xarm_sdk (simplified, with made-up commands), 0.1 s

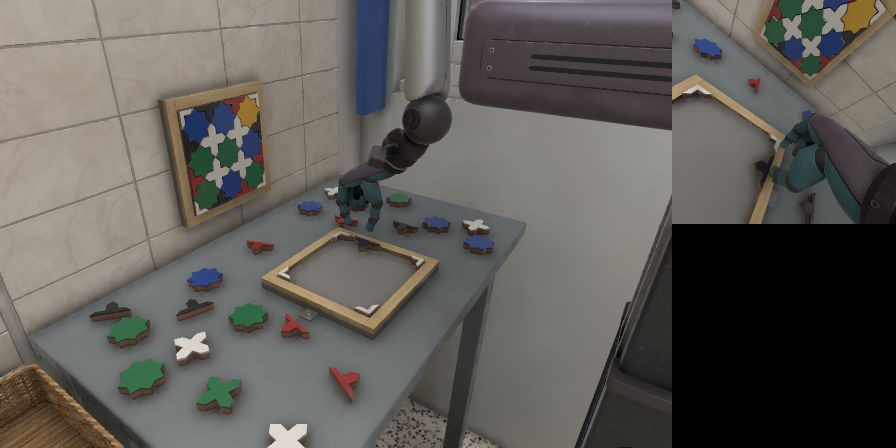R 398 -86 63, 0 0 -100, 100 0 0, 19, tips 15 23 124, 15 71 126, 7 43 74, -10 40 66, -21 39 59. Base. Camera -7 540 449, 52 -71 -47, -81 -59 -1
arm.set_servo_cartesian([397.7, -85.6, 63.1, -179.9, -0.1, 89.8])
arm.set_gripper_position(167)
arm.move_thumb(15.3, 22.9, 124.1)
arm.move_index(14.9, 70.6, 125.6)
arm.move_middle(6.5, 42.9, 73.8)
arm.move_ring(-10.1, 40.5, 65.6)
arm.move_little(-21.3, 38.7, 58.8)
base.move(0.0, 0.0, 0.0)

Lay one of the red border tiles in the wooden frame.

arm.set_servo_cartesian([444.2, -122.2, 65.7, -179.9, -0.1, 92.3])
arm.set_gripper_position(164)
arm.move_thumb(15.1, 23.1, 124.1)
arm.move_index(15.4, 71.0, 124.8)
arm.move_middle(6.5, 43.1, 74.2)
arm.move_ring(-10.1, 40.6, 65.9)
arm.move_little(-21.2, 38.5, 58.5)
